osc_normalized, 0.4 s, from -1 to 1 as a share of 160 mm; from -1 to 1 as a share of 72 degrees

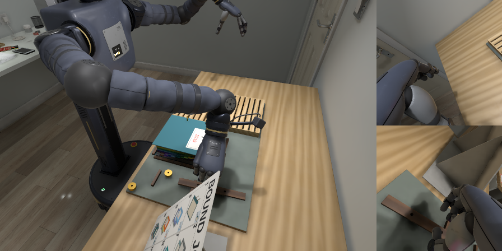R 586 -367 63, -7 -1 -100, 5 -100 0, 19, tips 16 23 106, 17 71 108, 6 43 74, -10 40 66, -21 39 60. L 514 325 249, 0 0 -100, -100 0 0, 96, tips 15 12 123, 21 -106 124, 4 -106 125, -12 -107 122, -28 -104 102. Base. Camera 634 -723 578, -23 72 -65, 96 29 -2

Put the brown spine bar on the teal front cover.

[-0.008, 0.005, -0.140, 0.000, 0.000, 0.000, 0.59, 0.000, 0.000, 0.000, 0.000, 0.000, 0.000, 0.000, 0.000, 0.000, 0.000, 0.000, 0.000, 0.000, 0.000, 0.000, 0.000, 0.000, 0.000, 0.000, 0.000, 0.000, -1.00, 0.000, 0.000, 0.000, 0.000, 0.000, 0.000, 0.000, 0.000, 0.000, 0.000, 0.000, 0.000, 0.000, 0.000, 0.000, 0.000, 0.000, 0.000]
